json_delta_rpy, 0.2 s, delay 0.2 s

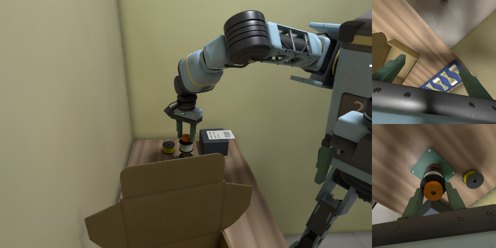R 340 -528 139, 0 -1 -100, 37 -93 1, 45. L 429 52 336, 0 1 -100, 0 100 1, 110. Camera 813 119 602, -53 -72 -45, -81 59 1

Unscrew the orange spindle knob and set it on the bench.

{"right": {"position": {"x": 0.4, "y": -0.8, "z": -0.1}, "rotation": {"roll": -0.1, "pitch": 0.0, "yaw": -22.9}}}
